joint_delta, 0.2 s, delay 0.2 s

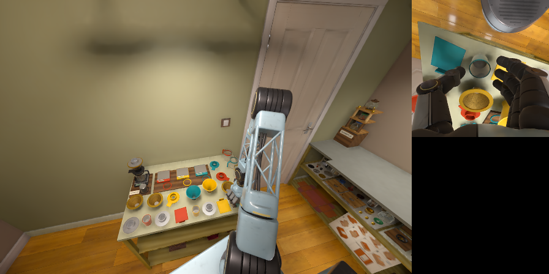R joints 44 43 4 134 -34 5 -97, 398 -289 78, 0 0 -100, 1 100 0, 65, tips 0 -46 176, 30 42 178, 0 42 178, -30 42 178. Torso joints 632. Base. Camera 17 163 1000, 73 -38 -58, -46 -89 0

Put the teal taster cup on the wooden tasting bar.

R477540474485496470508499t500501500i500501500m500501500r500501500 B500500500
